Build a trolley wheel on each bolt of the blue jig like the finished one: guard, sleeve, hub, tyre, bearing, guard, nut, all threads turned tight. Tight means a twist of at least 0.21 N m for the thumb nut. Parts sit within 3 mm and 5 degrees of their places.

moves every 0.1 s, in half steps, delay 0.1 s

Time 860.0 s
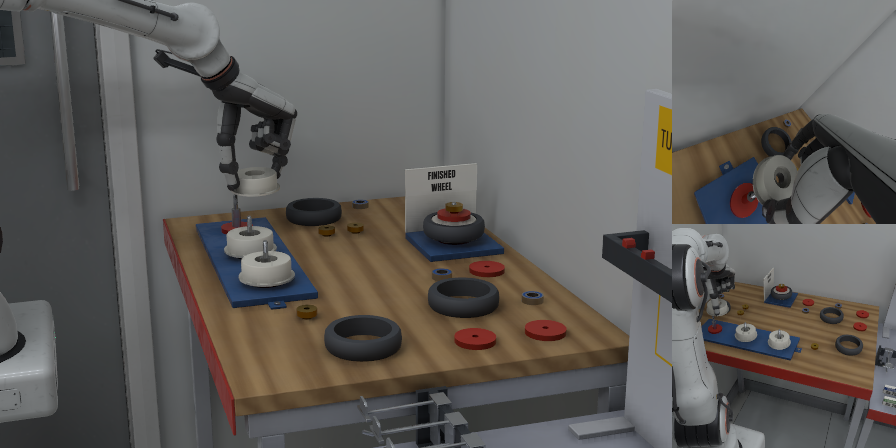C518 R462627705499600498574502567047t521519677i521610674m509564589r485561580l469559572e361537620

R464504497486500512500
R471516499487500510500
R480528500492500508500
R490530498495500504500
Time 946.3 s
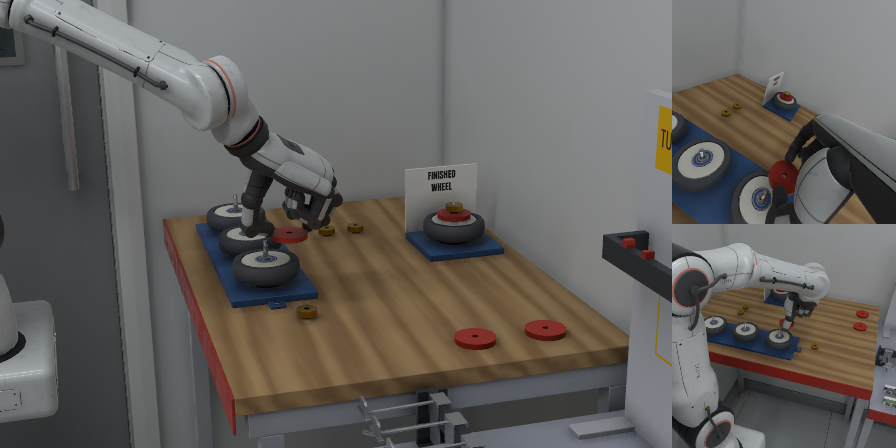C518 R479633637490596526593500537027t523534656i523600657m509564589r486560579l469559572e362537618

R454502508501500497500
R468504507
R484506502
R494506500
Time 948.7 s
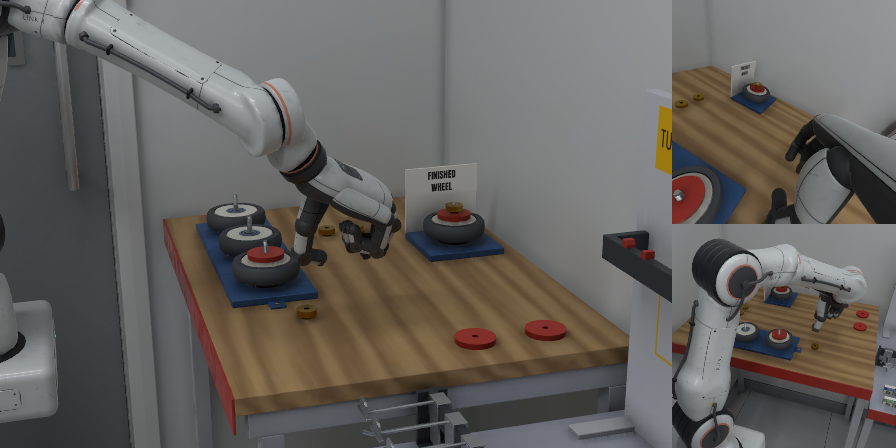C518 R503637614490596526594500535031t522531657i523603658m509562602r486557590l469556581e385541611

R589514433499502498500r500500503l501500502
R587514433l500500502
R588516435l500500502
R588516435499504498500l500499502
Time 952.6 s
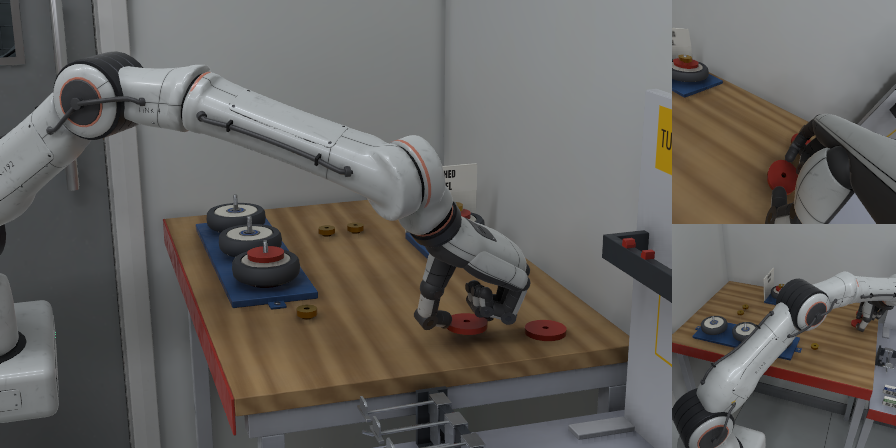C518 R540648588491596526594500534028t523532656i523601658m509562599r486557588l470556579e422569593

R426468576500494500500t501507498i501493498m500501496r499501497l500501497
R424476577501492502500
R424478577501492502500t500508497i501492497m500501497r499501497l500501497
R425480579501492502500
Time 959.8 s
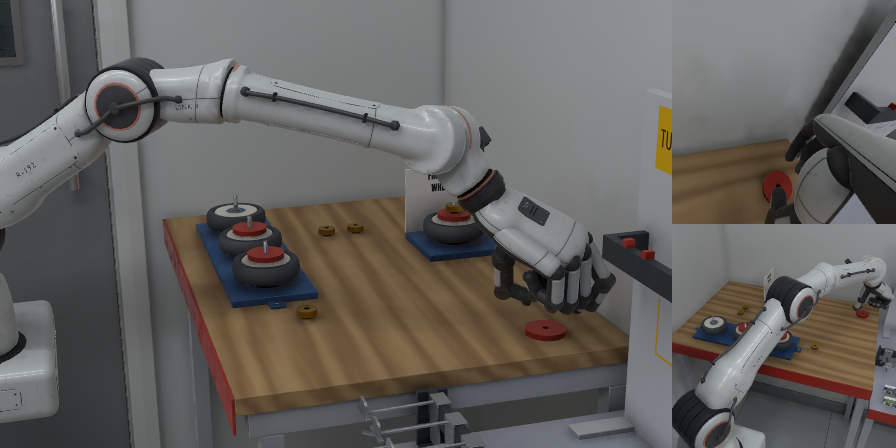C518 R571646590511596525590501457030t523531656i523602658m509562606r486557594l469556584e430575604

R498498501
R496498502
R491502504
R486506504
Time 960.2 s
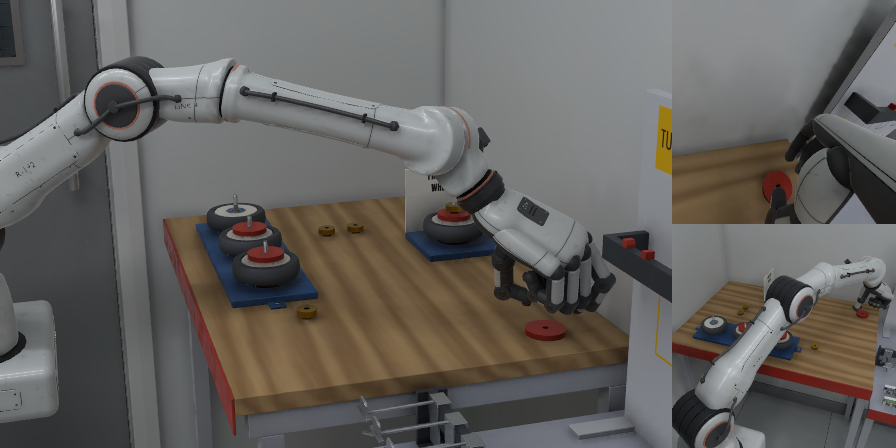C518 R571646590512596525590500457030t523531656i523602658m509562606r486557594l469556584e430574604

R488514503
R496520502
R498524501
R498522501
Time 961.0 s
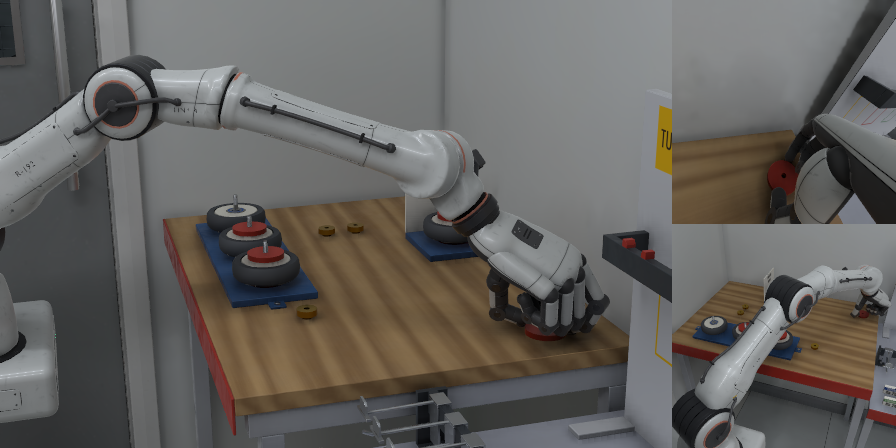C518 R569654590512596525590500457030t523531656i523602658m509562606r486557594l469556584e430574604

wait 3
R496498502
R496496502
R496496502
hold
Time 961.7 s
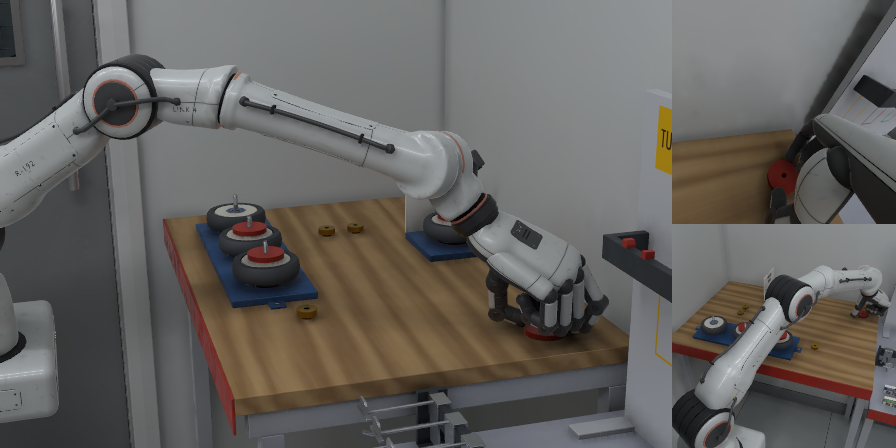C518 R569654591512596525590500457030t523531656i523602658m509562606r486557594l469556584e430574604

hold
hold
Rt501505498i501495498
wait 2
Rt499500501i499500500m500500499
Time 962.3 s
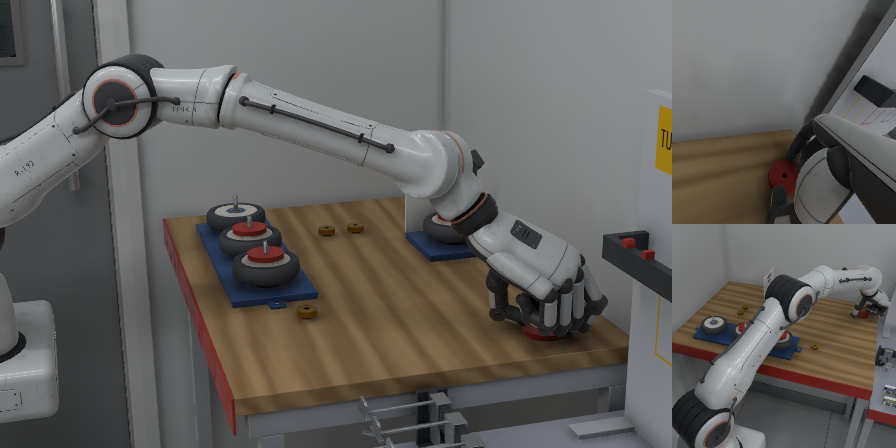C518 R569654591512596525590500457026t524533655i524600657m509562606r486557594l469556584e430574604

Rt499503500i500497499m500500496r500500497l501500498
Rt500507499i501493498m500499495r500500496l501501496
R495488504t501508498m500500495r500500496
R492472508500498500500t502511496i502489496m500500495r500500496l501501496
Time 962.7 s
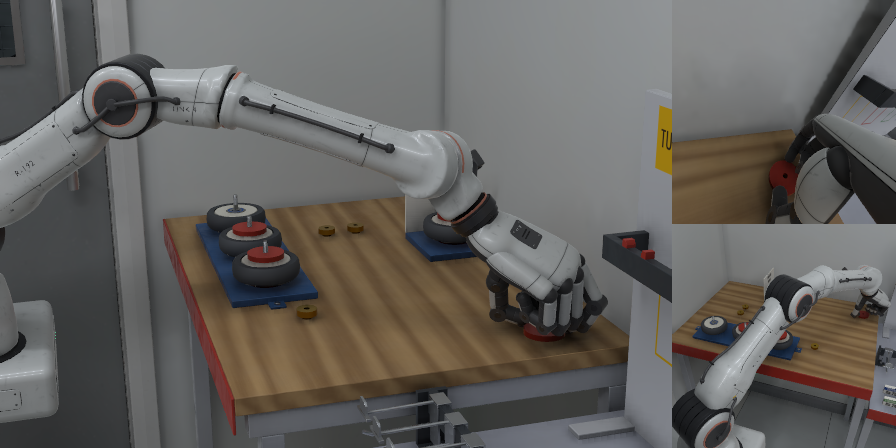C518 R569654591512596525590500457026t523534656i523599657m509561601r486557590l470556581e430574604

R477456523500492500500m500500495r500500496l501501497
R453450543500484500500m500500496r500501496l501501497
R435454562500478500500m500500496r500501496l500501497
R427464569500476500500m500500496r500501496l500501497
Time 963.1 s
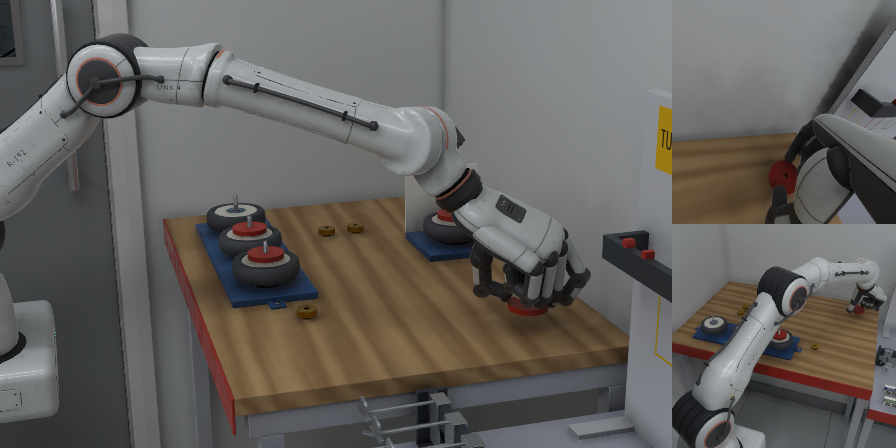C518 R562645597510596526593500464026t523534656i524599657m509562596r486558586l470558577e425567606

R426474572501476502500m500500496r499501496l500501497
R426478572501476502500m500501496r499501496l500501497
R424480573501476502500
R423482575501476502500m500502498r500502498
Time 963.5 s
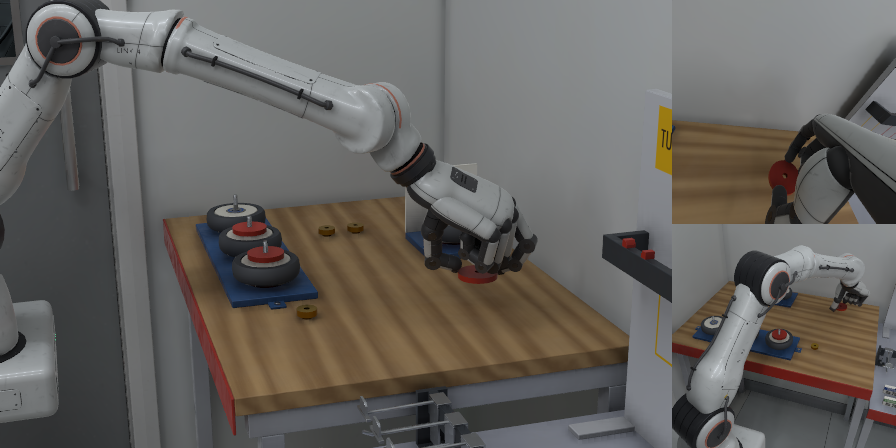C518 R546640613506596526598499481026t523534655i524599657m509562590r486559581l469559573e411554611

R425484575502476504500
R425486575502476504500
R424488573502474504500
R424490573501474502500
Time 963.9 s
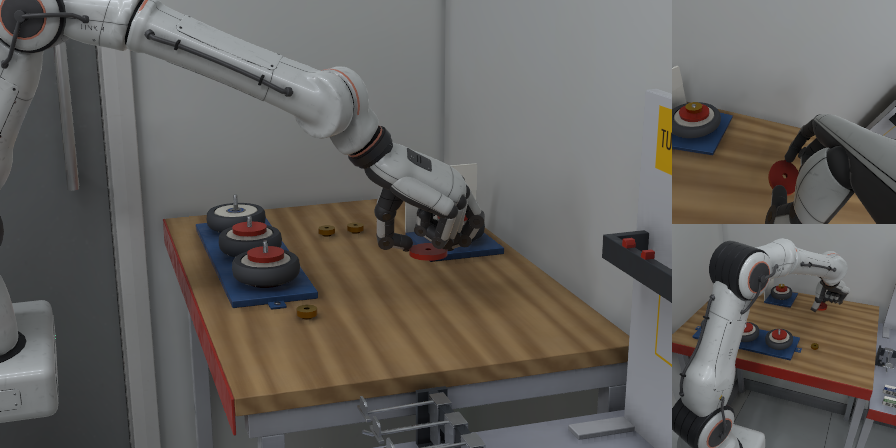C518 R530637629501596527600499498027t523534655i524599657m509564589r486560580l469559573e399546615

R425490575503476501500
R425490575503476503500
R424490573502476504500
R425492575501476502500
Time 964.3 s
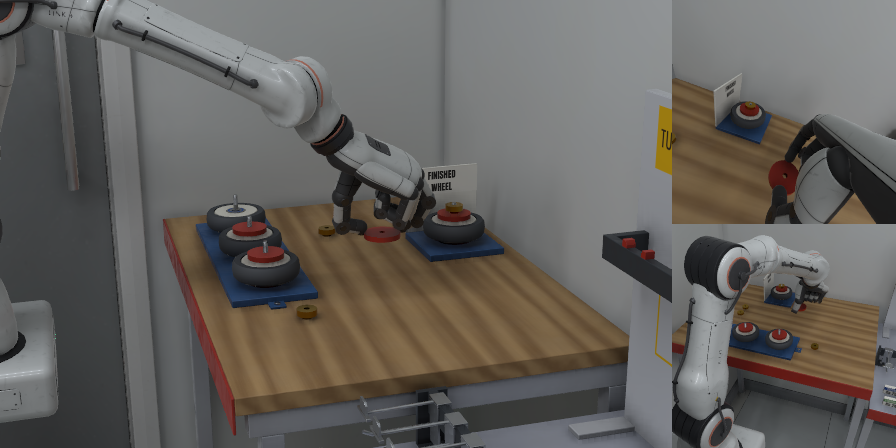C518 R513635645497596527599499515027t523534655i524599657m509564589r486560580l469559573e387541618

R423492575501474502500
R423494575502474504500
R425494575502476504500
R425494575503476501500
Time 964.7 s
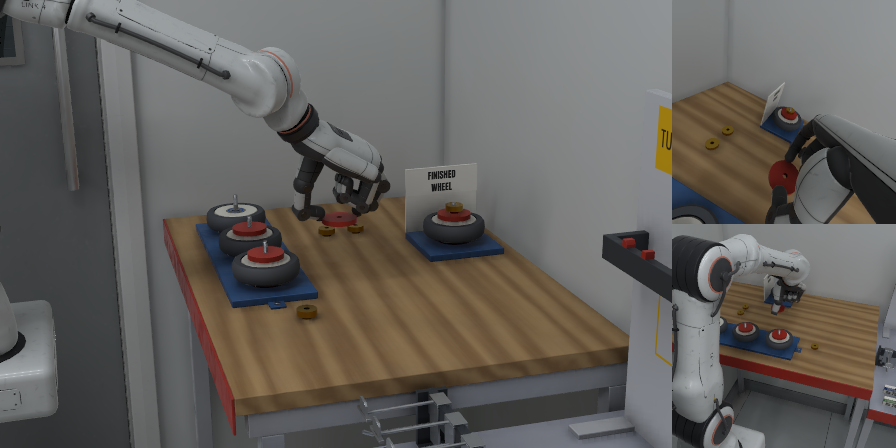C518 R497634661492596525595500533027t523534655i524599657m509564589r486560580l469559573e377539620

R423494575503476501500
R422494573501476502500
R424496573501476502500
R425496575502476504500
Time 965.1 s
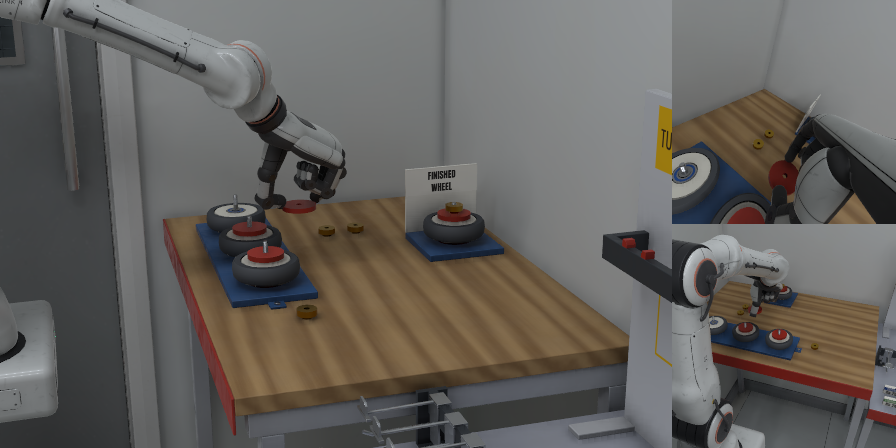C518 R480633677488597523587499549027t523534655i524599657m509564589r486560580l469559573e368537620

R426496572502476504500
R430496570503476501500
R440498559503480501500
R459498541501486502500
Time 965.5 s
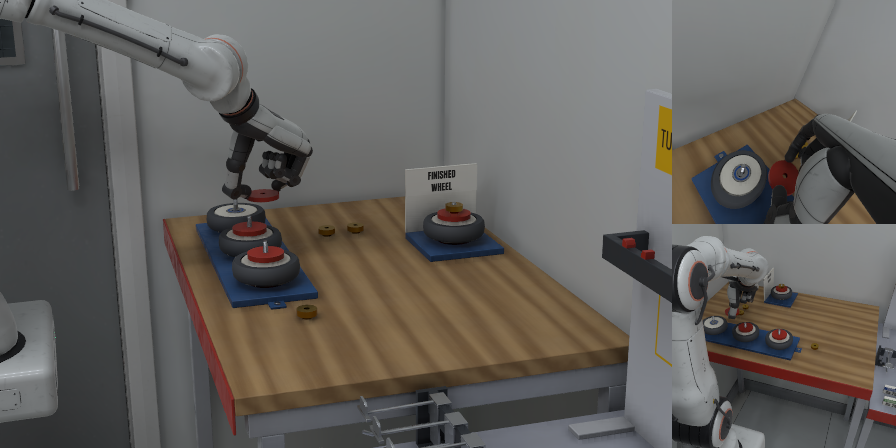C518 R464633692484596521578500563027t523534655i524599657m509564589r486560580l469559573e362537620

R477498523
R489498509503498503500
hold
hold
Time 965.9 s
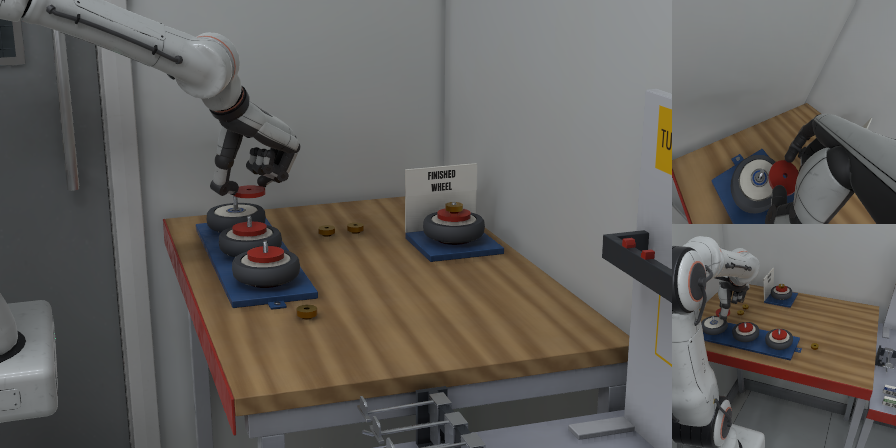C518 R460632696482596520575500566027t523534655i524599657m509564589r486560580l469559573e361537619

hold
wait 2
R501500497
hold
R501500497
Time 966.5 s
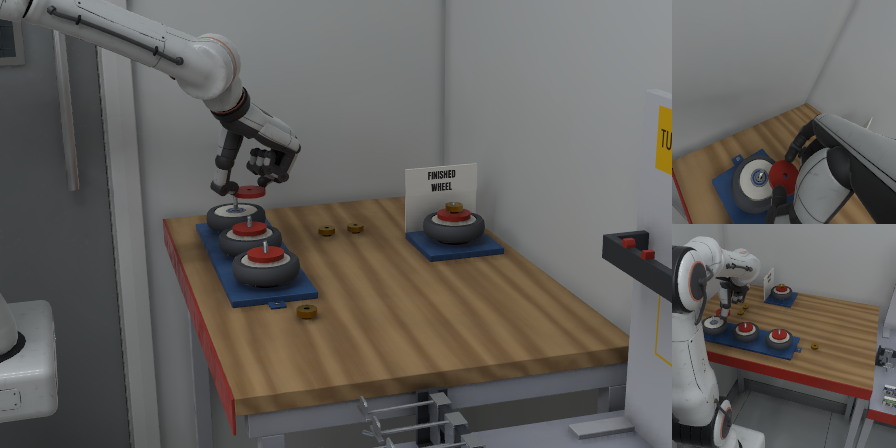C518 R460633696481596521575500566027t523534655i524599657m509564589r486560580l469559573e361537619

hold
hold
R487500510499500498500
R476500521
R468500528501500497500
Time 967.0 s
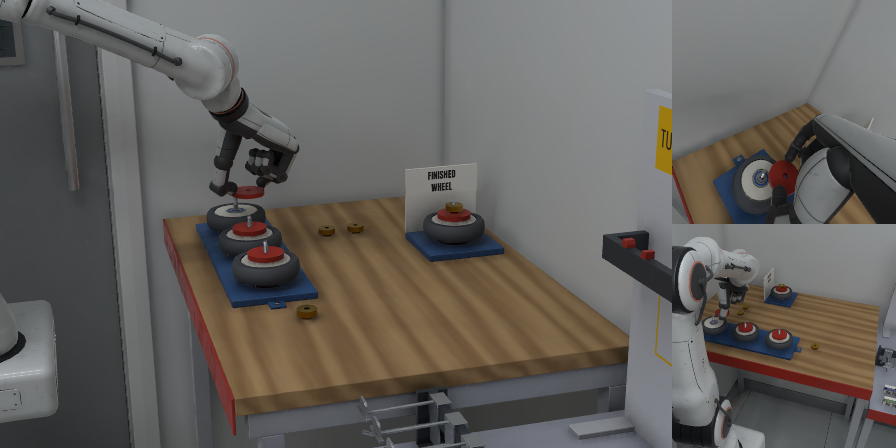C518 R458633698482596520575500566027t523534655i524599657m509564589r486560580l469559573e361537619

R467502531
R476504521
R489506509
R498506501
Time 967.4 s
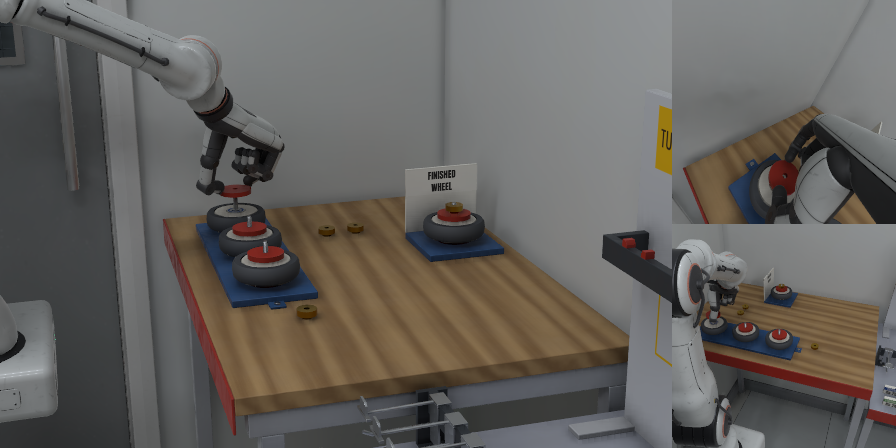C518 R453634703483596521575499566027t523534655i524599657m509564589r486560580l469559573e358537618

R499508498
R499516498
R499524498
R499526498
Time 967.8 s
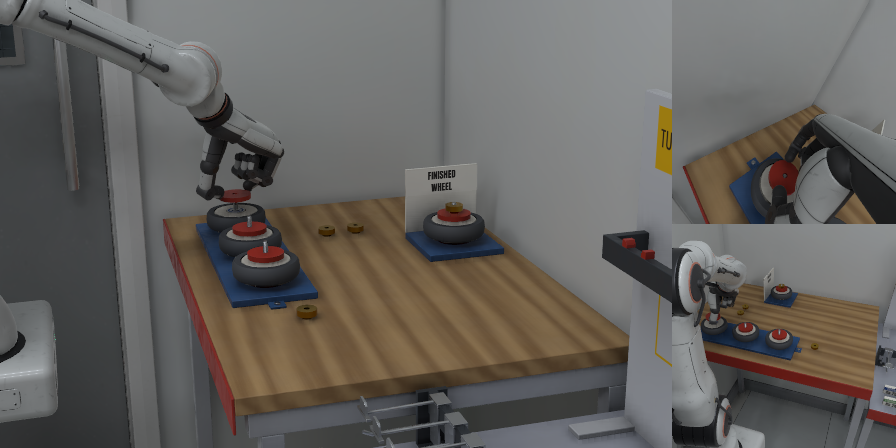C518 R453637703483596521575499566027t523534655i524599657m509564589r486560580l469559573e359537618

R499522498
R499512498
R499506498
hold
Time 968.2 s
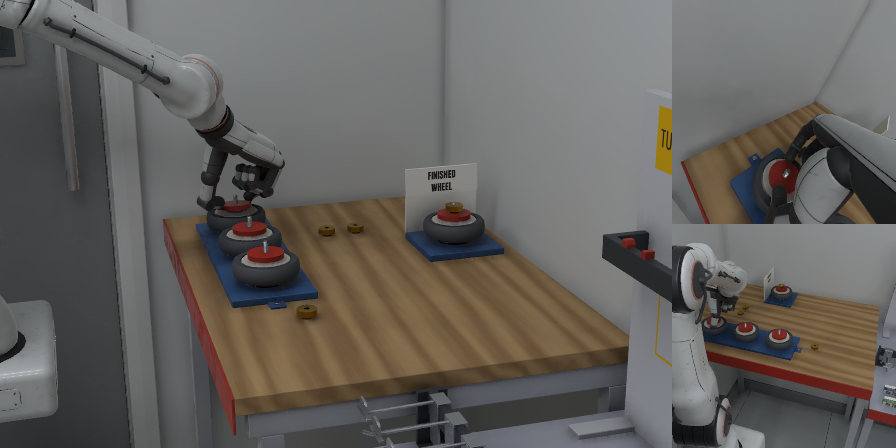C518 R453641703483596521575499566027t524534655i524599657m509564589r486560580l469559573e361537619

hold
R499498498500498500500t500506498i500495498
R499496498499496498500t500499500i500499500
R502482499499496498500i500501500
R510468498498494496500t500498500i500502500
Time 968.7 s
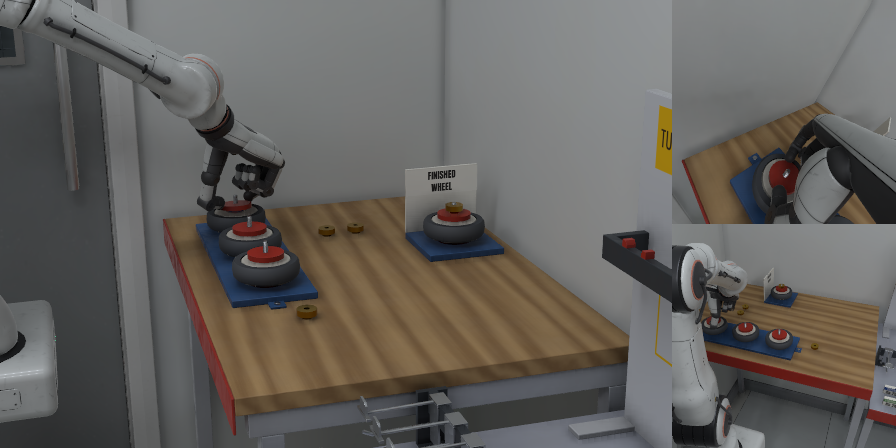C518 R453641703483596520574499568027t524533655i523599657m509564589r486560580l469559573e361537620

R539466499495490493500t500497501i500503501m500500501r500500501l500500501
R569476499492484490500t499497501m500499507r500497504l500500504
R586496499489480489500t499499501m500497510r500498508l501497507
R591514499488478488500m500498511r500499506l500498504
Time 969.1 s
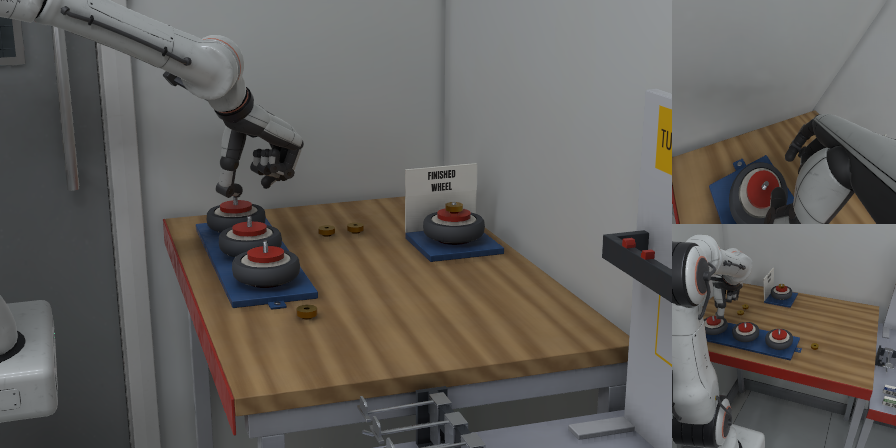C518 R463635703487598514567498574031t524530656i523602658m509563593r486558583l469559575e365537622

R589526500490480487500i499500500m500500508r500499504l501496505
R586530499490480487500m500501506r500500503l501498504
R579530497492482486500
R571530499492484486500r500500503l501500503
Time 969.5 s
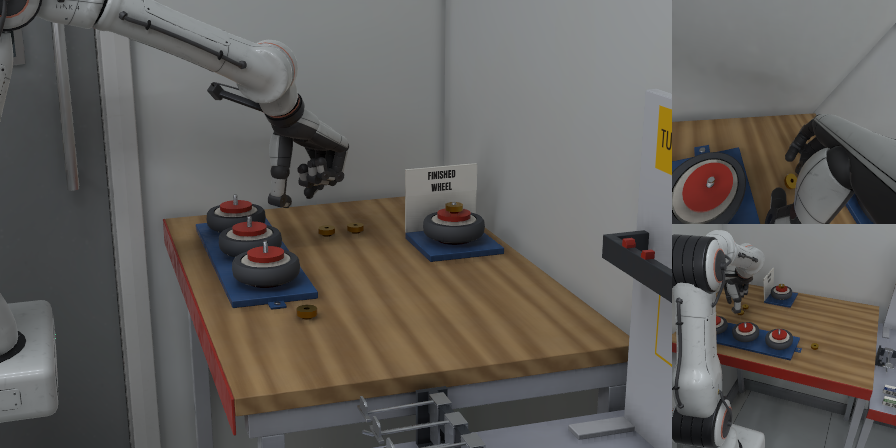C518 R483641703494600504554500584030t523531656i523602658m509562604r486557589l470555582e383541629

R551522498495488489500r500500503
R532514498497492493500r500500503l500500502
R514504498m500500501r500500502
hold
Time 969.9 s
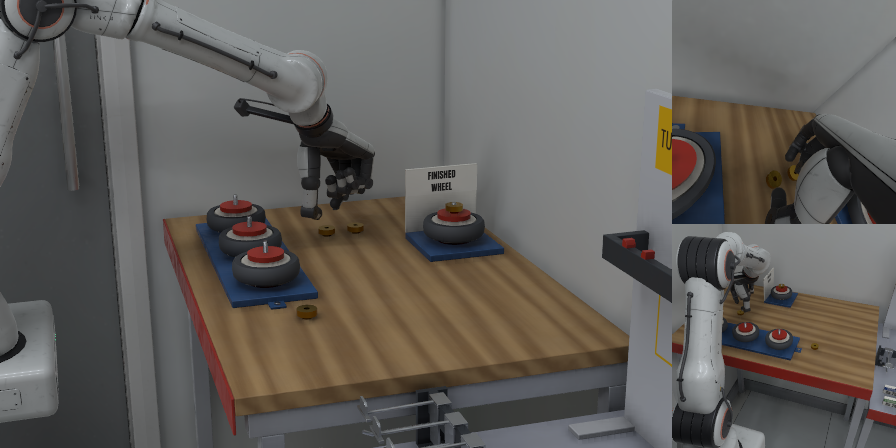C518 R494645702499600500546501589030t523531656i523602658m509562605r486557593l470555584e394545633

hold
hold
hold
hold
hold
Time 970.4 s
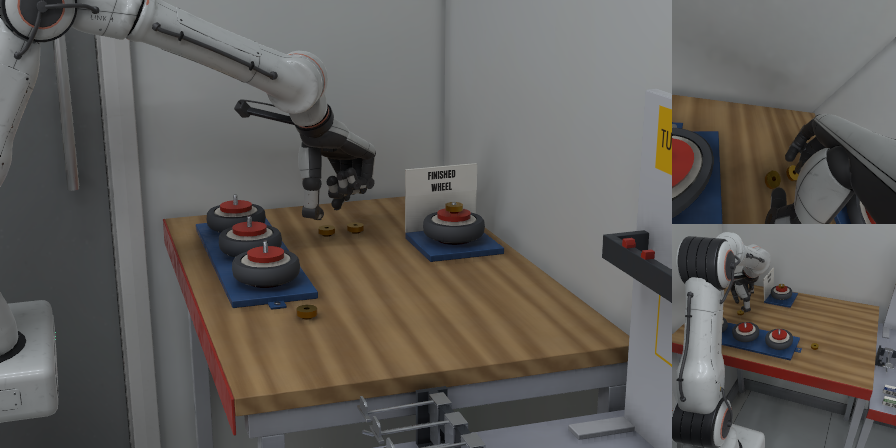C518 R494645703500600500547500588030t523531656i523602658m509562606r486557593l470555585e394545633

R497498497
hold
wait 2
R499506498t501503498i501497498
R497516499t500503499i500497499m500500499
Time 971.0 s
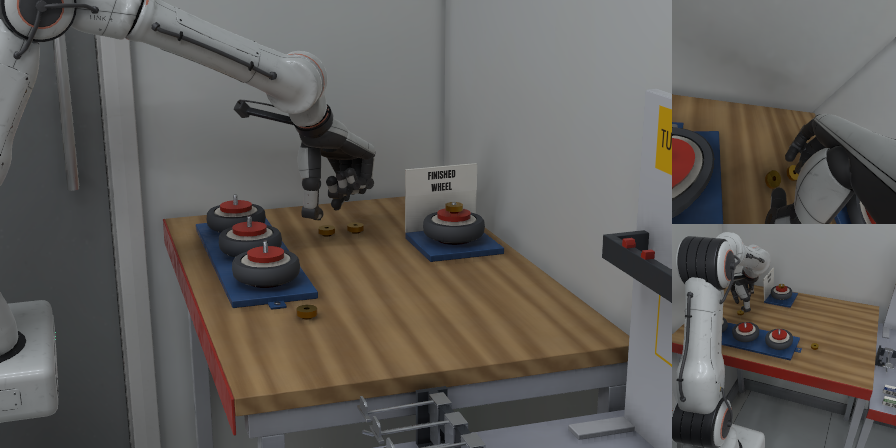C518 R494645702500600500547500588030t523531656i523602658m509562606r486557593l470555585e394545633

R497522499t501512497i502489497m500500497r500500498l501501497
R500522500t500503500i500498500m499500500r500500501l501500500
R499522498t501508497i502491497m500500499r500500499l500501499
R497522499t500497501i499503501m500500502r500500502l500500502
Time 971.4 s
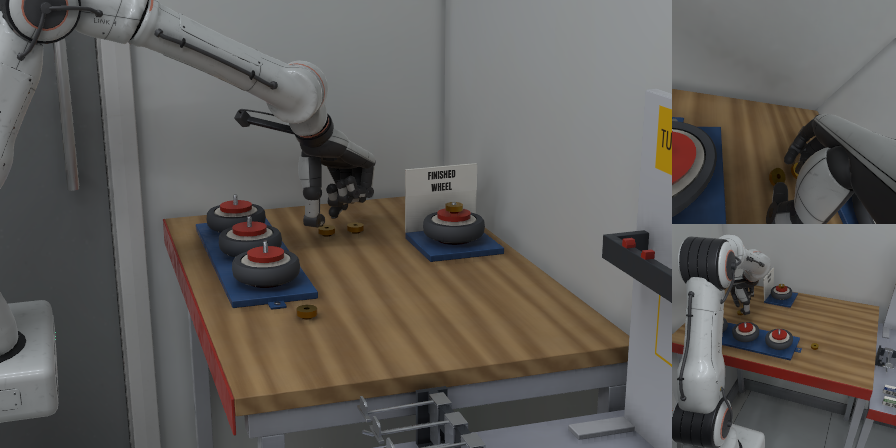C518 R494650703500600500547500588018t524539654i524594656m509562604r486557592l470556583e396546634

R499518498l500500501
R499514498
R499508498t500498500i500502500
hold
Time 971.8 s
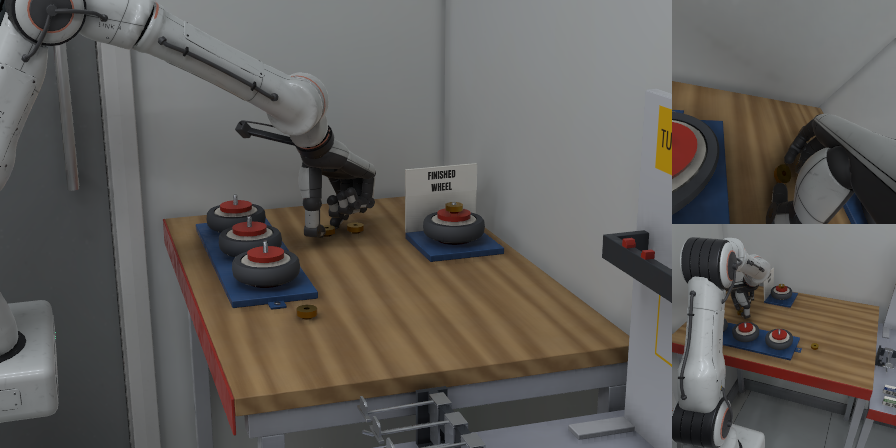C518 R494655703500600500547500588022t524537655i524597657m509562606r486557594l470555585e397547635

R497498499
hold
Rt500504500i500497500
Rt500506500i500495500
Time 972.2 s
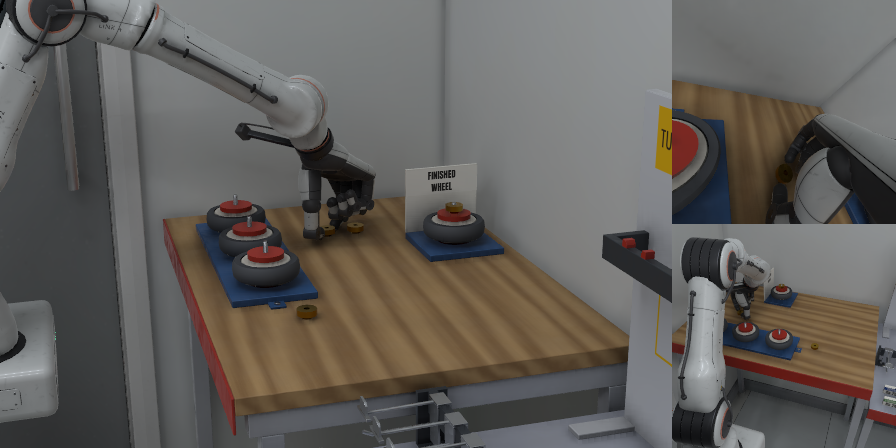C518 R494655703500600500547500588023t524536655i524598656m509562606r486557594l470555585e397547635

hold
Ri501495500
Ri501495500
Ri501495500
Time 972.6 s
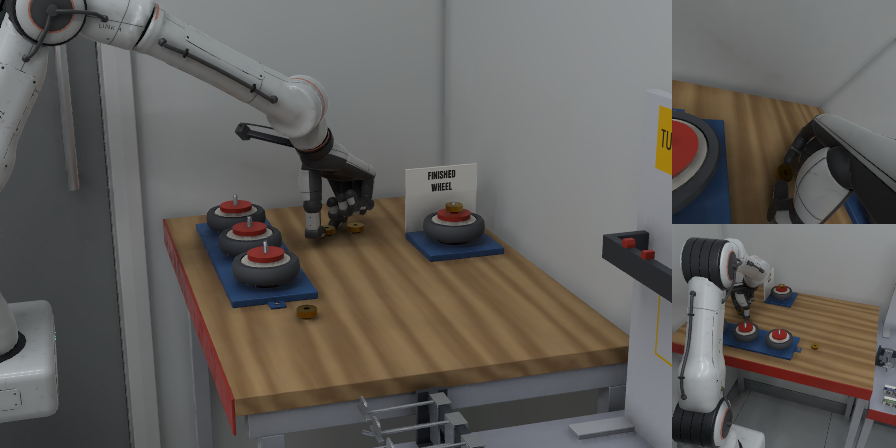C518 R494655703500600500547500588015t524542655i524593656m509562606r486557594l470555585e397547635

Rt500502500i500495500
Rt501499499i500499499
Rt501502498i500498498m500500498r500500498l500500498
Rt501505498i501496498m500499495r500500496l501500496
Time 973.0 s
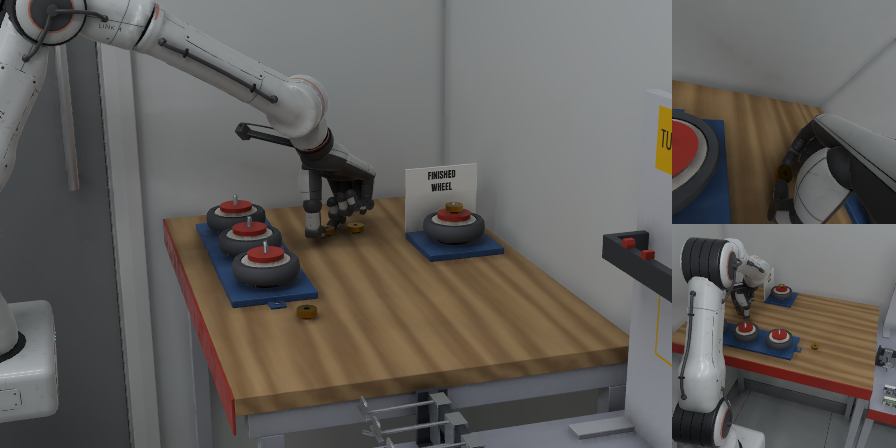C518 R494655703500600500547500588013t524542655i525589657m509562606r486557594l470555585e397547635

R498494496i501495498
R495482493500498500500t501506498i501494498m500500495r500500496l501501496
R488466488500496500500i501494498m500500495r499500496l501501496
R471452471500494500500t501506498r499500496
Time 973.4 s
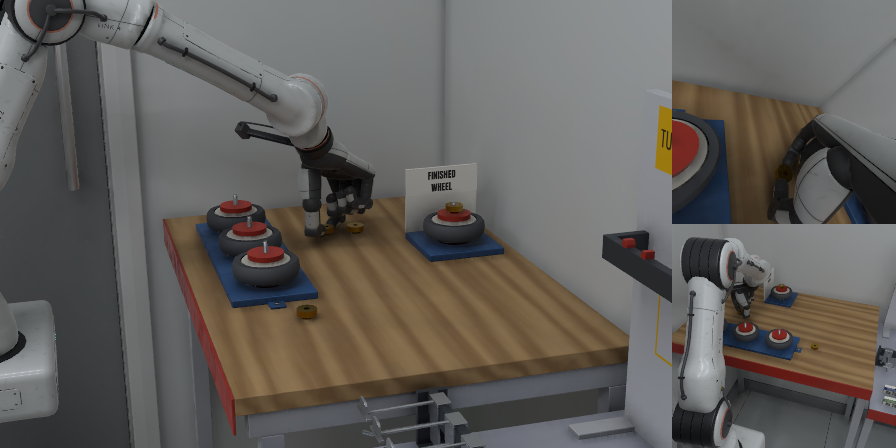C518 R494654702500600500546500589011t524543654i525588656m509561600r486557590l470556581e396546634

R454444452500490500500m500500496r500501496l500501497
R445442441500488500500t500506499m500500496r500501496l500501497
R444446439501486502500
R440452438499486503500m500500496r500501496l500501497
